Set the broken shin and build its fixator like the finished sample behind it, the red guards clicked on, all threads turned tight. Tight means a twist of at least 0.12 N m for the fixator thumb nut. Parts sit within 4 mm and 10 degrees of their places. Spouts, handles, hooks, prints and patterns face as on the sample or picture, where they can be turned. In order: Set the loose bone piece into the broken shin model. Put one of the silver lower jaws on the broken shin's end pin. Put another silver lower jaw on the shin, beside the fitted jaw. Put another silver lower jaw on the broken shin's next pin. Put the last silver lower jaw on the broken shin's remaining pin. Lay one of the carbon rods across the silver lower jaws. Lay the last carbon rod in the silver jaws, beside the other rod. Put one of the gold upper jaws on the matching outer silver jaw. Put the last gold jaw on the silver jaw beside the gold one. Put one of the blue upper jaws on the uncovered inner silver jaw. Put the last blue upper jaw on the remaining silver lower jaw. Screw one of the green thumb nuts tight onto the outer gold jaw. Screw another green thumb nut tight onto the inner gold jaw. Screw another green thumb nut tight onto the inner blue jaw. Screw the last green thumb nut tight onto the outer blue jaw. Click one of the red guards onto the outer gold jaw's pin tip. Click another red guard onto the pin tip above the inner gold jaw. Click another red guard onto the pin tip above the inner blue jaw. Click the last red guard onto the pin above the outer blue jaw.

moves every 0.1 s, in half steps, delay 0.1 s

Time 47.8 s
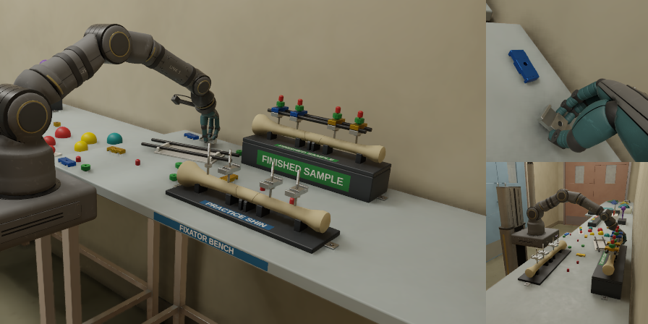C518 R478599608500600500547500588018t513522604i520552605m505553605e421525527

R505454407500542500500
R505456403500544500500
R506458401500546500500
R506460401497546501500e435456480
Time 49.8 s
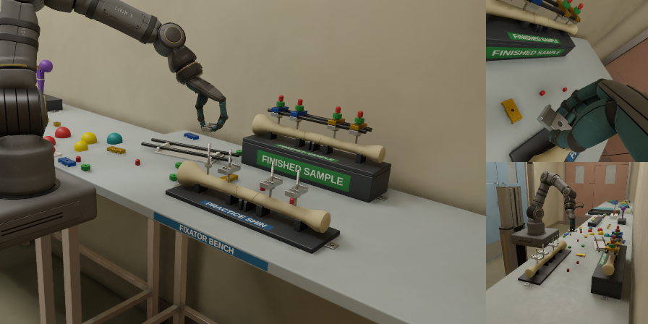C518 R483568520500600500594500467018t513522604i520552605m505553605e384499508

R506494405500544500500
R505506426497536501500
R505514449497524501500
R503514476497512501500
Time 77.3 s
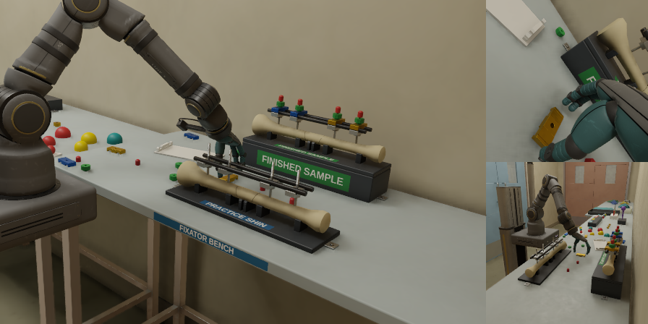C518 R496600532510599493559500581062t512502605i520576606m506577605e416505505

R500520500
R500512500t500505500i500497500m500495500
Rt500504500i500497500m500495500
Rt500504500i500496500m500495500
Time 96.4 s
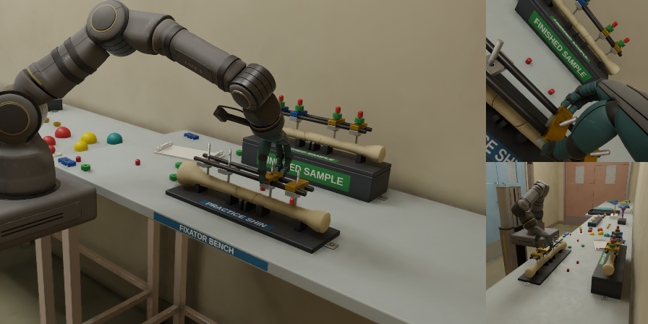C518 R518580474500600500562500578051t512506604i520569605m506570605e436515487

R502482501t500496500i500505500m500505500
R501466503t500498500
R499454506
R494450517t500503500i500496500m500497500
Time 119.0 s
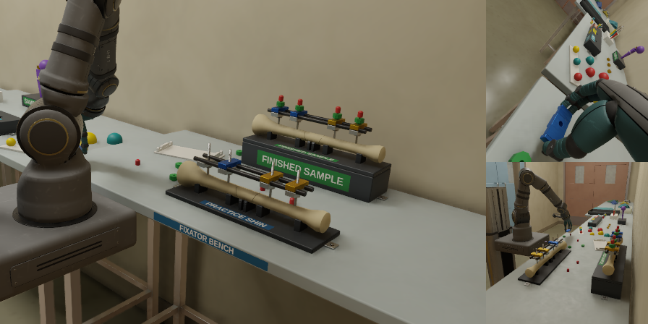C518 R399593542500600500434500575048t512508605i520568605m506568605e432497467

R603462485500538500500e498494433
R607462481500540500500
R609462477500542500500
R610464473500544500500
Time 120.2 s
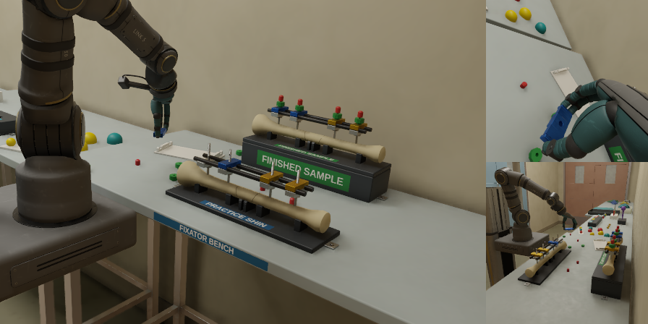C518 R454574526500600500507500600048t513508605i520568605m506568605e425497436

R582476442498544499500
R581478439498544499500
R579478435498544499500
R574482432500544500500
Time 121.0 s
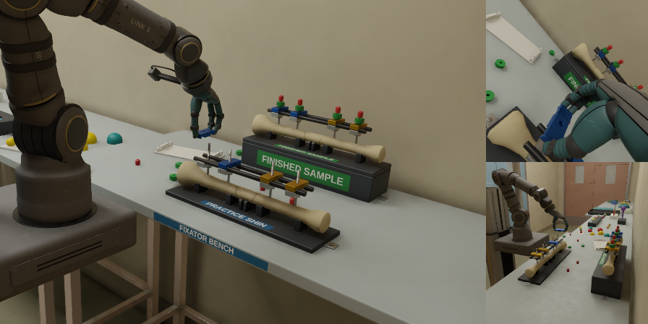C518 R482568503500600501557500582048t513508605i520568605m506568605e414498430

hold
R505502496
hold
hold
R502506501500502500500
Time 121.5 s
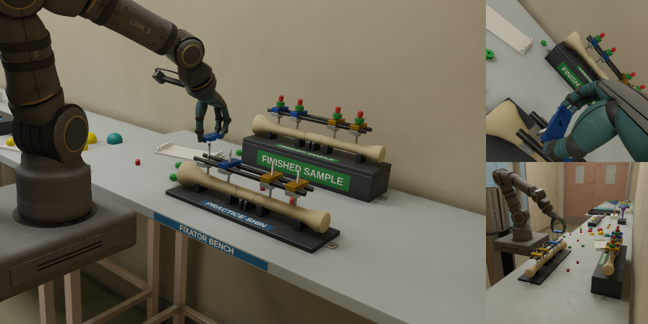C518 R484569500500600500561500579048t513508605i520568605m506568605e413497431

R503512499
R503522499
R502528501
R500538500
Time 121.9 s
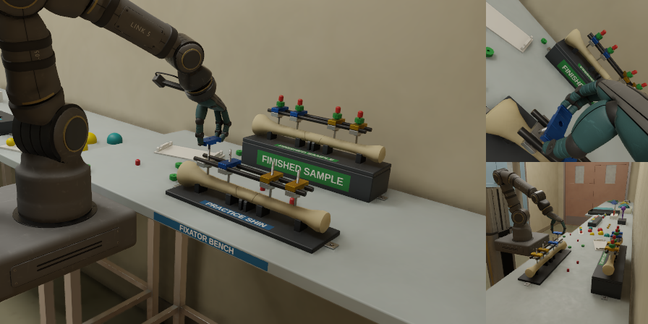C518 R484571500500600500562500578048t513508605i520568605m506568605e413497432

R500544500
R502540501
R502530501
hold
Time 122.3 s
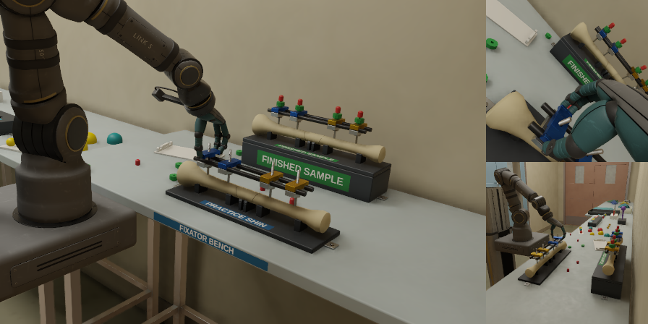C518 R484578500500600500562500578048t513508605i520568605m506568605e416496434

hold
hold
R502502501t501509499i499496500m500496499
Rt500503500i500499500m500499500
Rt500499500i500501500m500501500
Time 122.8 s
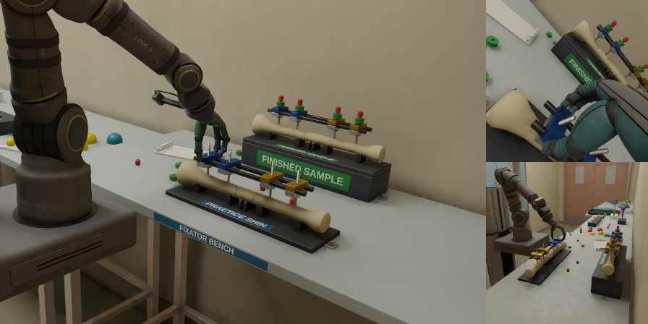C518 R484580500500600500562500578048t513508604i520568605m506568605e416496434

Rt500499500i500501500m500501500
Rt500498500i500502500m500502500
R502496501t500498500i500503500m500503500
R502482501t500496500i500506500m500506500
R502468501t500497500
R500458504t500499500i500503500m500503500
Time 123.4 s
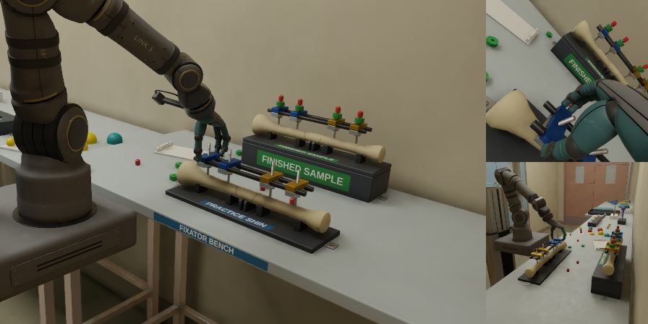C518 R484579500500600500562500578056t513504604i520573605m506573605e416496434

R494458513500498500500
R483478539500494500500
R473502568500490500500t500503500i500496500m500497500
R464528590500488500500t500509500i500491500m500492500
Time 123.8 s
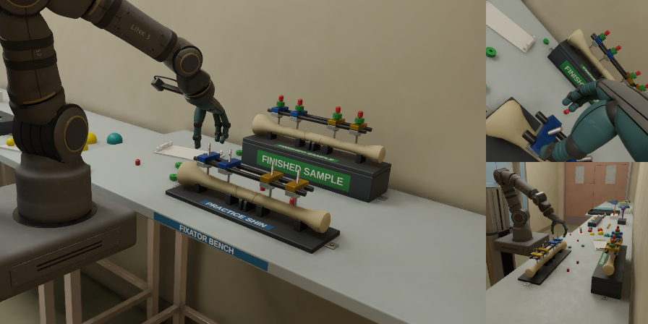C518 R483572503500600500561500579060t513503604i520576605m506576605e414497433

R458540601500488500500t500512500i500488500m500488500
R456550604500486500500t500503500i500499500m500499500
R455552606500486500500t500506500i500497500m500497500
R456556604502486501500t500502500i500496500m500496500
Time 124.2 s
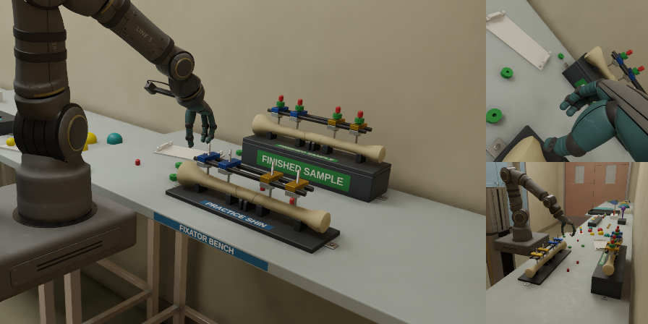C518 R475578520500600500555500584042t513512605i520566605m506567605e418494445

R457556602502486501500t500504500
R459558599503486499500i500499500m500499500
R461556591501488498500t500507499i500497500m500497499
R470550569500492500500t500501500i500499500m500499500
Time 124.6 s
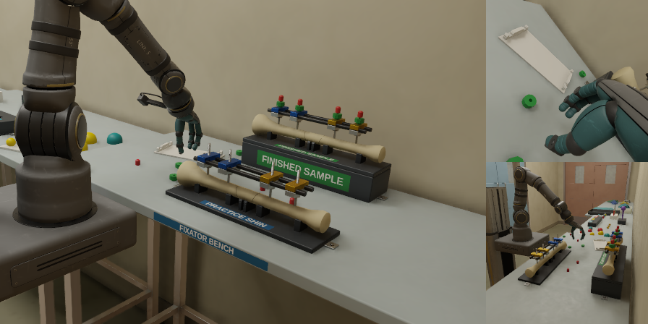C518 R467589539500600500547500588036t513515605i520563605m506563605e420494465

R480538544500494500500t500504500i500497500m500496500
R492520521t500498500i500501500m500500501
Ri500501500m500501500
Rt500498500
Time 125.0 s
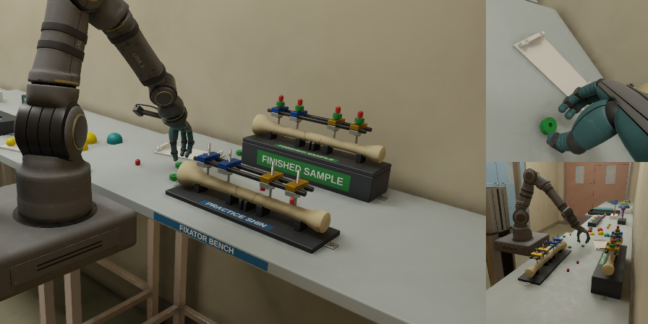C518 R462597548500600499543501590030t513519604i520561605m506561605e421497476

R502498501502500501500
hold
hold
hold
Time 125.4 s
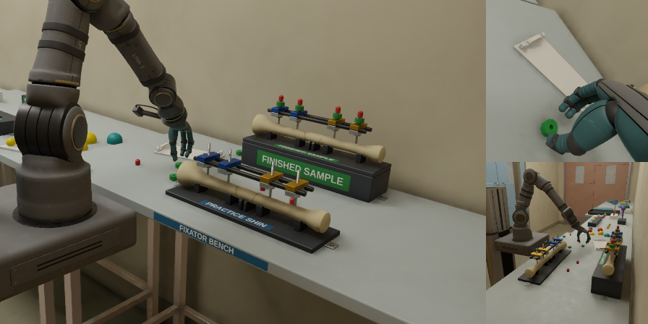C518 R462597549500600500543500590033t513517604i520562605m506563605e421497476

R503506499
R503514499
R503522499500498500500
R501526498t500503500i500497500m500497500
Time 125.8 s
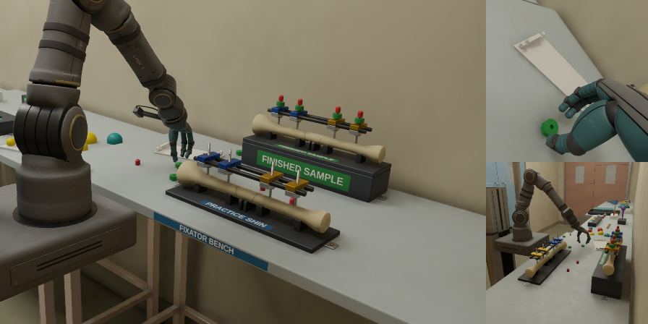C518 R462598549500600500543500590033t513517604i520562605m506563605e422497476

R501524498t500505500i500495500m500495500e518506509
R500520500i500495500m500495500e513506510
Rt500504500i500495500m500495500
R503504499t500504500i500495500m500495500
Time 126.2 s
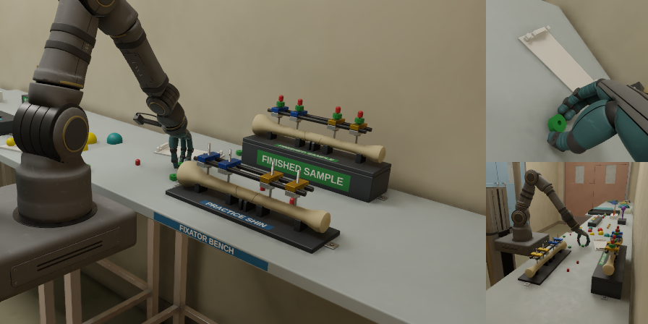C518 R462602549500600500542500591025t513520604i520558605m506558605e426499478

R503500499i500495500m500495500
Rt500504500i500495500m500495500
Rt500501500i500499500m500499500
Rt500505499i499498499m500499499
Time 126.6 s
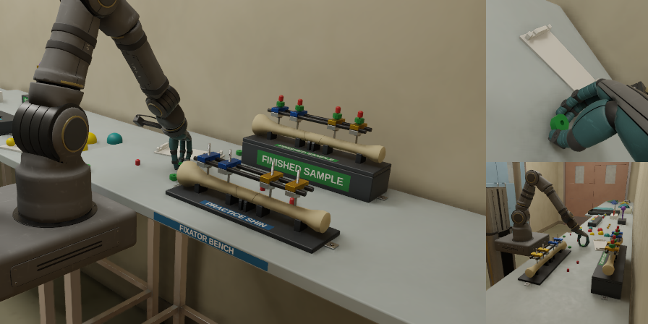C518 R462603549500600500542500591018t513523605i520553606m506553606e426499478

Rt501510497i499497498m499497498
R502498501t501511497i499495498m499495498
R502486501
R503470499t501510497i499494498m500494498
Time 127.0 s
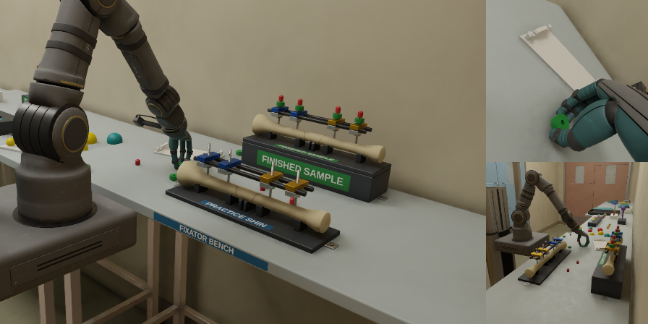C518 R462603549500600500542500591017t513524604i520553605m505553605e426499478

R505454496
R509440489i499494499m500495498
R524432468497504501500
R545432441500506500500
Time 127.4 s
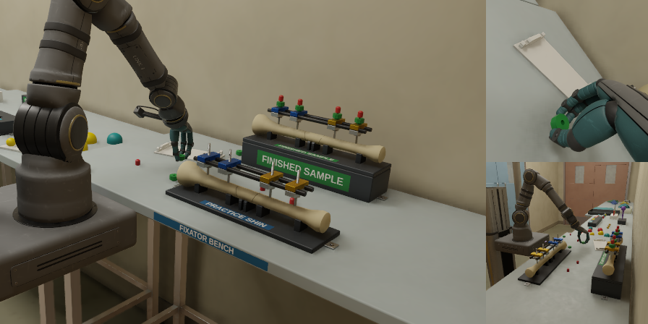C518 R463596548500600501542499591016t513524604i520553605m505553605e421497475

R564440417500508500500
R573448406500508500500
R577454404497508501500
R578456402497508501500
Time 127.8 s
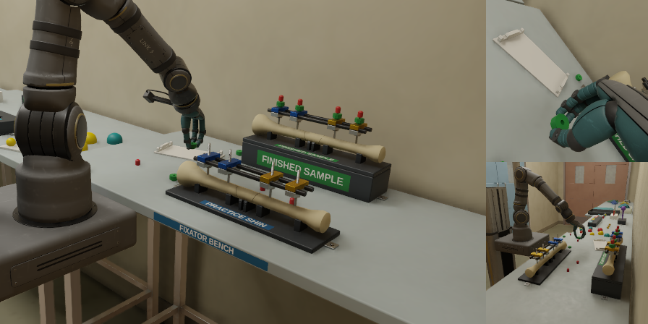C518 R473584536500600501546499589016t513524604i520553606m505553605e421494461

R579460400498508499500
R579462400500508500500
R579464400500508500500
R582466400500508500500
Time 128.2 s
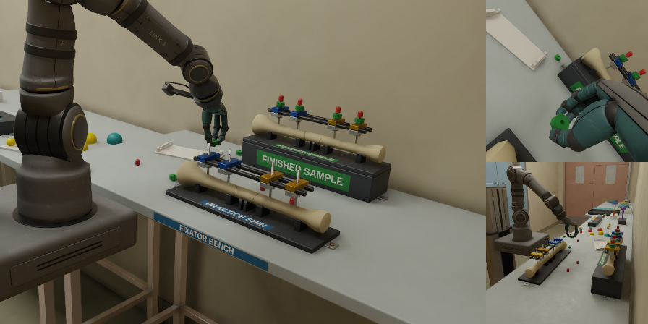C518 R487576518500600500550500587016t513524604i520553606m505553605e421494451

R580468399498508499500
R580470399498508499500
R579472400499508502500
R582474400500508500500
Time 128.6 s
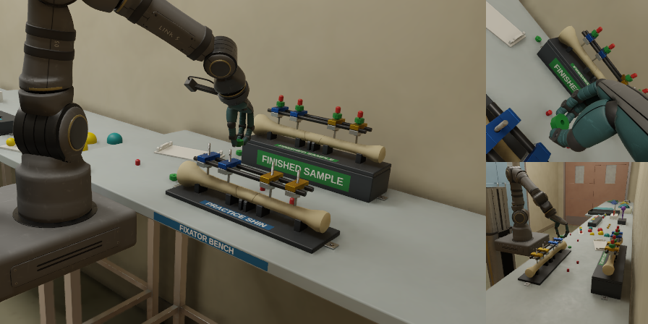C518 R501570499500600500554500584016t513524604i520553606m505553605e422494451

R582478400500506500500
R583480398498508499500
R580488399498508499500e583536571
R579496400500508500500
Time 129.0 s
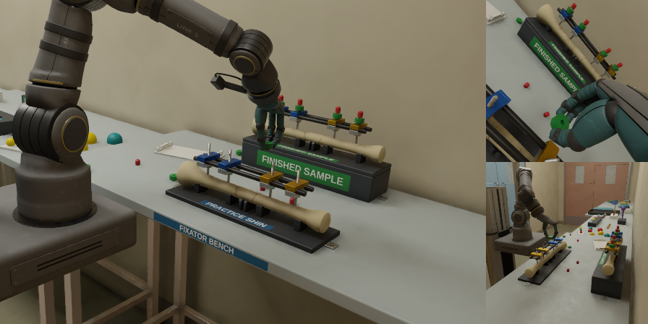C518 R516566481500600500558500581016t513524604i520553606m505553605e430496466

R564508417500506500500
R546520444
R523520470t500510497
R510512487
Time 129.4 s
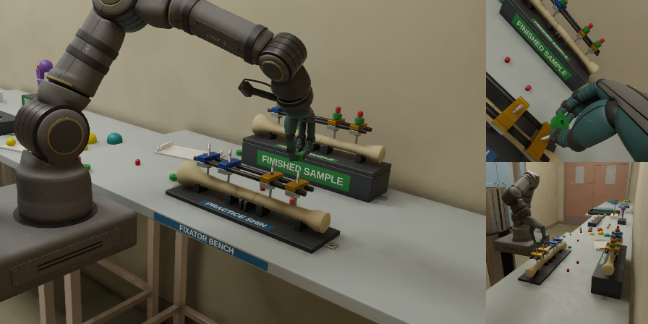C518 R529567466499600500561500579016t513524604i520553606m505553605e445503472

hold
hold
R500498500500502500500
hold
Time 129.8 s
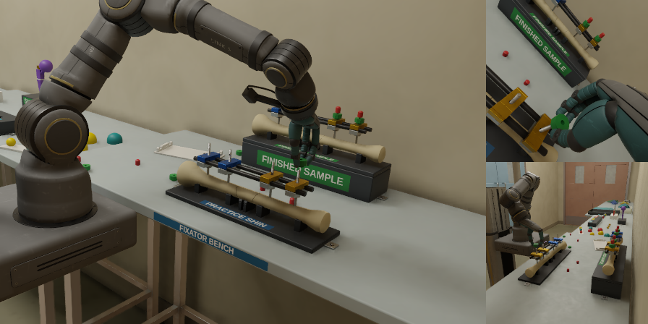C518 R530568464500600500561500579016t512524604i520553605m505553605e447504471

hold
hold
R499502502503500499500
hold
R499502502504500500500
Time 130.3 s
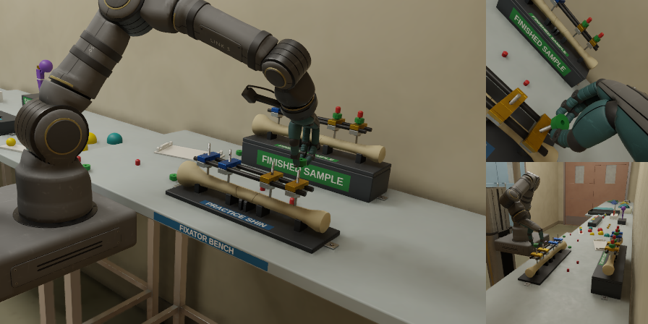C518 R530568464500600501562499579016t512524604i520553605m505553605e446504471

R499500502506500501500
hold
hold
R500508500
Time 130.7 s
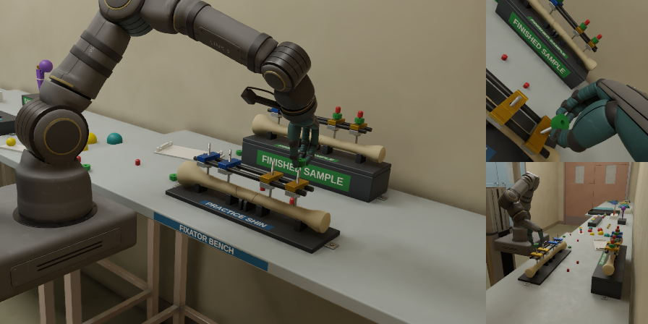C518 R529568464499600504562497579016t512524604i520553605m505553605e447504471

R500516500
R500526500
R502534501
R502534501
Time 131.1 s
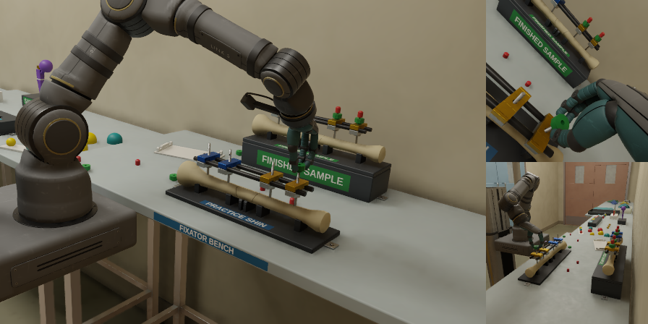C518 R529572464499600504562497579016t512524604i520553605m505553605e447504471

R500528500
hold
hold
hold
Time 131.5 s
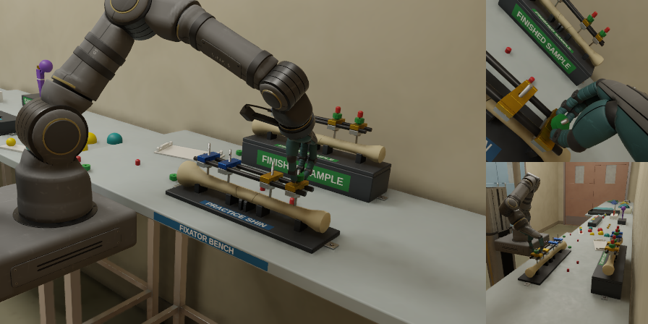C518 R529576464499600504562497579016t512524604i520553605m505553605e449505471

R511500513496500500500t500505499i500497499m500498499
R516500524491500499500t500499500i500499500m500499500
R511500528i500501500m500501500
R502500527t500503499i500504500m500503500
R499502525t501506499i500504500m500504500
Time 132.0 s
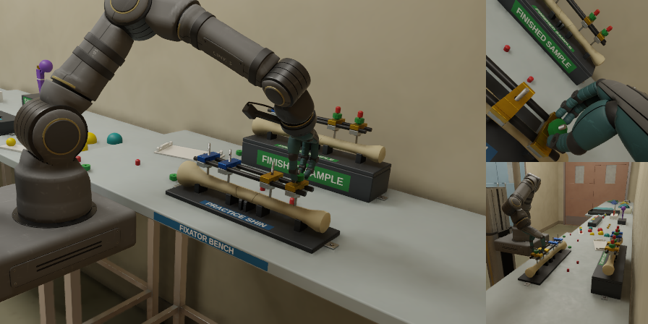C518 R531576466500600500562500578025t511515605i520552605m505552605e449506473

R501502529t502507499i500504500m500504500e494502513
R511502528t502505499i500508500m500508500
R521502524
R529500510
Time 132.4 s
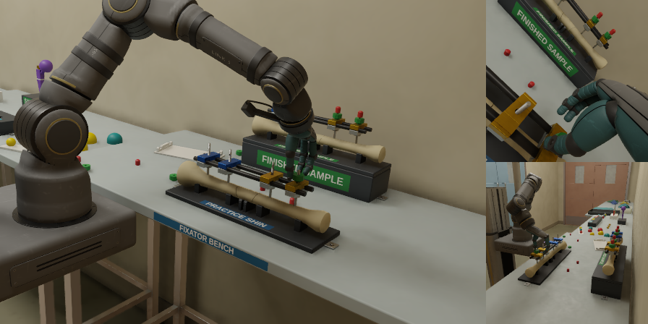C518 R530576470500600500562500579032t514513605i520558605m505558605e447506475

R532500501
R530500485t494502500m500500501
R523502474
R511502467t493497500
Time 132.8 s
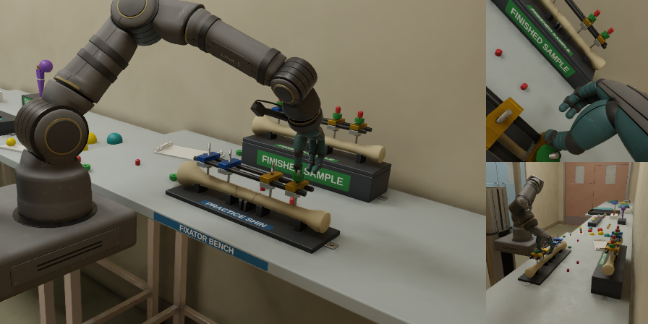C518 R535576472500600500562500579030t517520604i520562605m505562605e451508475

R496502467t494493501
R483500474t497492501
R475500483t499492501
R474498493t501494501
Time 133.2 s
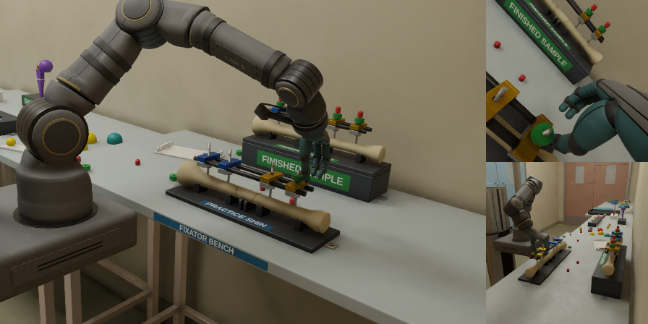C518 R536576466500600500562500579031t509518604i520562605m505562606e453509473

R475500503t502495501
R478498513t503501500
R485500521t503504500
R494500525
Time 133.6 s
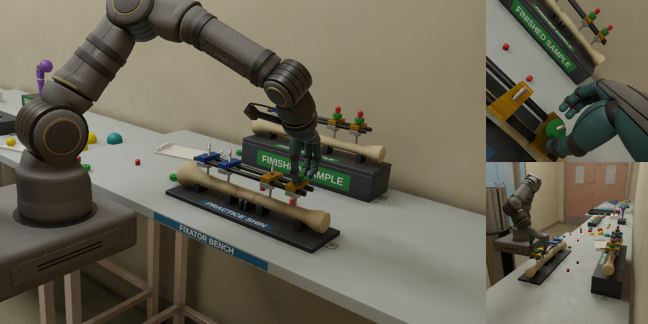C518 R531576466500600500562500579037t510512605i520562605m505562606e449506473

R504500528t502504500
R515500525t502505499
R522500522t501507499
R529500510t499508499e521518512
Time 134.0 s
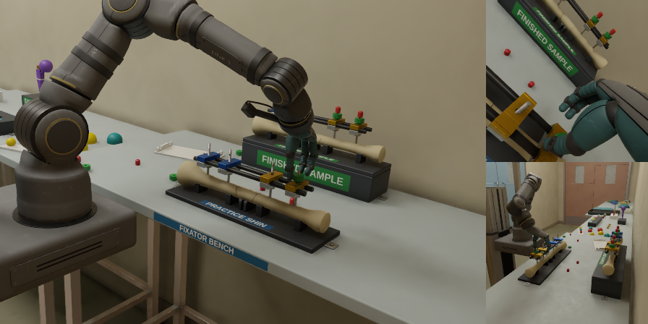C518 R530576470500600500562500579038t515512605i520562605m505562606e447505474

R532500501t496507499
R530500485t495504499
R522502476t494501500
R510502468t495498500
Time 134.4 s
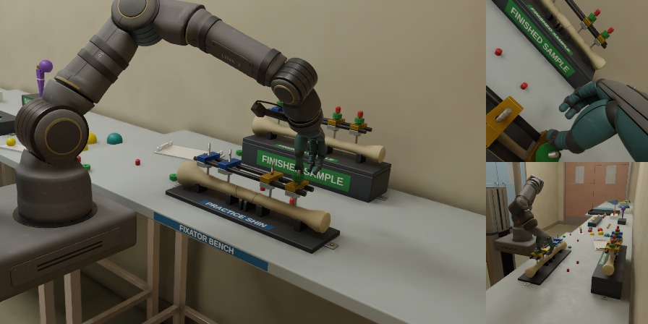C518 R535576472500600500562500579028t515521604i520562605m505562606e451508475

R497500470t496496501
R485500475t498494501
R476500481t500493501
R474500493t501493501
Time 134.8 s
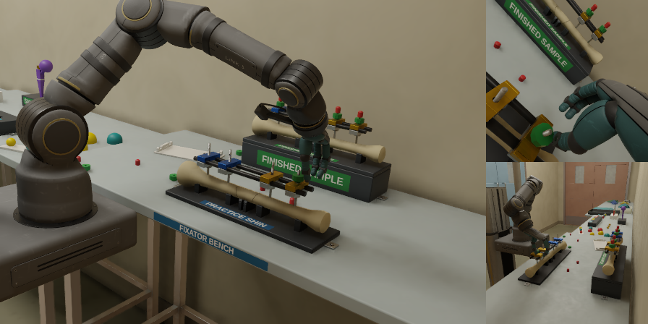C518 R536576467500600500562500579028t510522604i520562605m505562606e453509474

R472500504t502494501
R477500514t504496501
R485500521
R493500526t504500500
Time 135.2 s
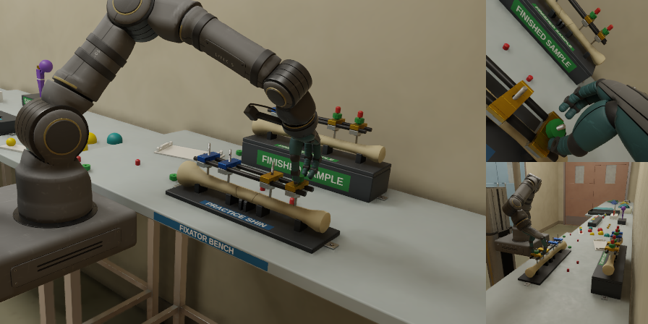C518 R531576466500600500562500579036t509514605i520562605m505562606e449506473

R502500527t504502500
R513500524t504504500
R523500521t502506499
R529500510t500507499
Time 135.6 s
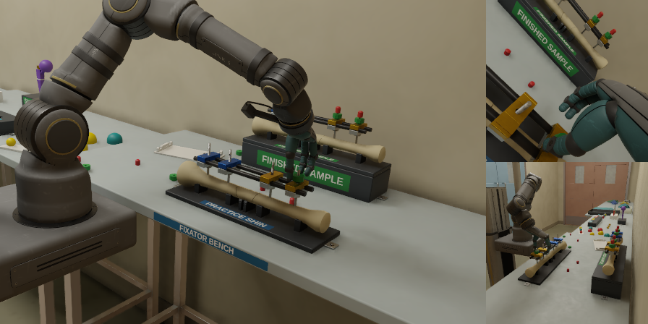C518 R530576470500600500562500579039t515511605i520562605m505562606e447505474

R532500501t497507499
R530500485t495505499
R523502474t493502500
R508502467t493499500
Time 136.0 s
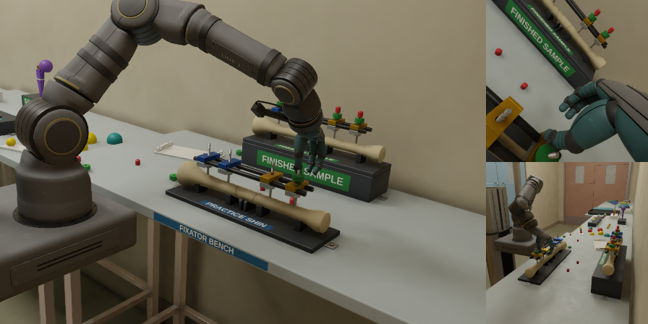C518 R535576472500600500562500579030t518520604i520562605m505562606e451508475

R496502467t494497501e507502497
R484500472t496495501
R476500481t499493501
R474500493t501494501
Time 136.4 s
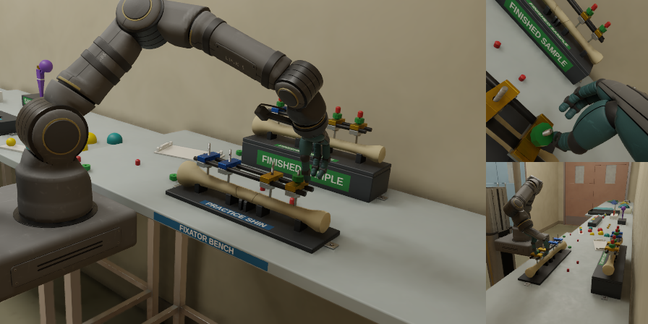C518 R536577467500600500562500579028t510521604i520562605m505562606e453509474

R473500502t502494501
R477500514t504496501
R483500520t505498500
R493500526t505500500
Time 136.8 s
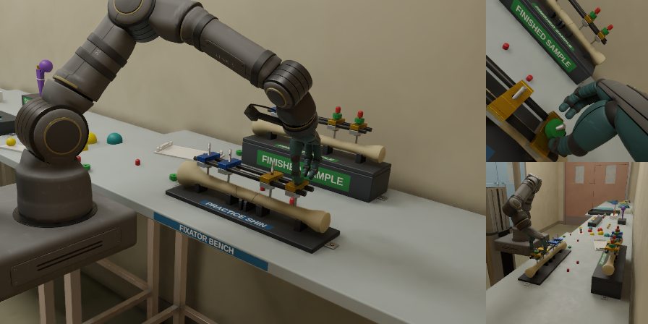C518 R531577466500600500562500579036t509514605i520562605m505562606e449506473

R502500527t504502500
R513498524t503504500
R521500520t502506500
R529500510t500507499
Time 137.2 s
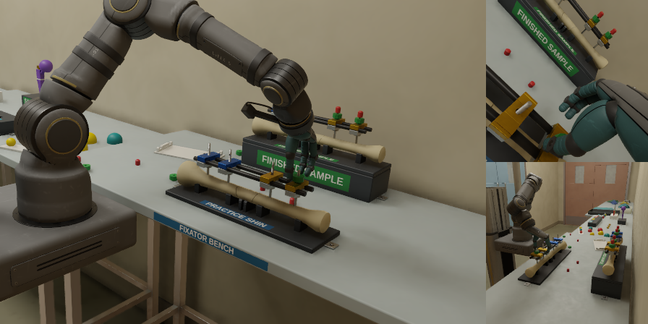C518 R530577471500600500562500579039t515511605i520562605m505562606e448505474

R532500501t497507499
R530500485t495505499
R522502476t494502500
R512502479t494499500
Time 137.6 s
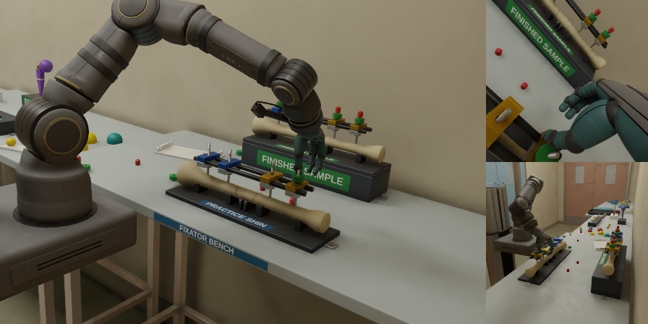C518 R535576472500600500562500579029t517520604i520562605m505562606e451508475

R506502487t495496500
Rt496495501
Rt498495501
Rt499494501
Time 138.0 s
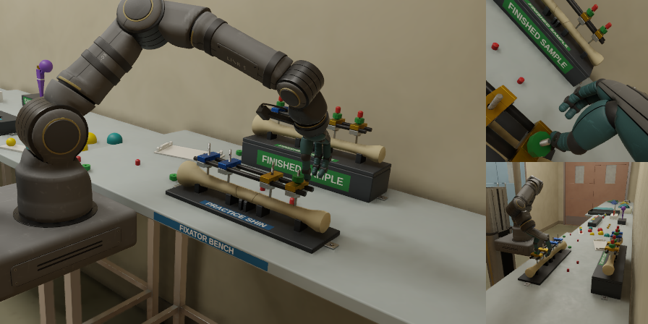C518 R537577469500600500562500579029t511521604i520562605m505562606e453509474

R501500498t501495501
R509500494t502495500
R513500487
R506500475t502498500
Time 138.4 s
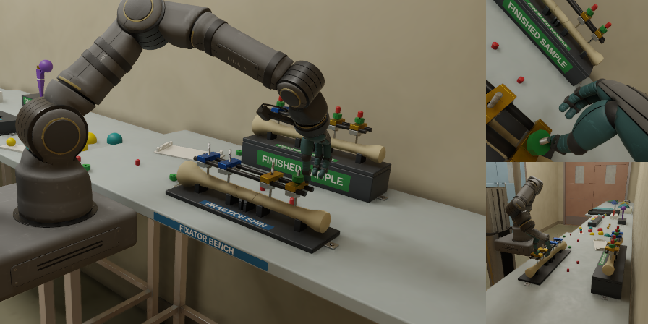C518 R537577469500600500562500579033t510516605i520562605m505562606e454510474

R487500467t501501500
R468500471t501502500e484486495
R458500481e472480500
R459500498
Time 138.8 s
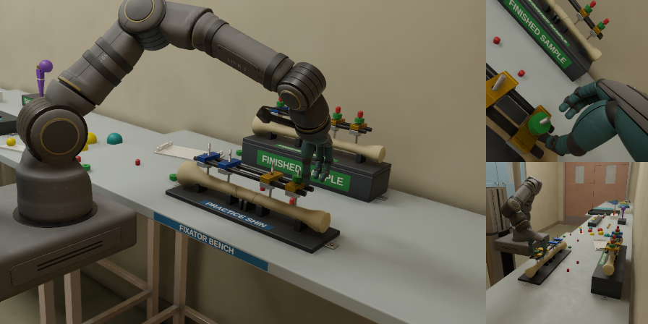C518 R536577464500600500562500579034t512515604i520562605m505562606e454509472

R469498509500498500500t500503500i500498500m500499500
R481498512500488500500t501506499m500497499
R493498508500476500500t500502500m500499500
R499500502500452500500t501506499i500497500m500496499
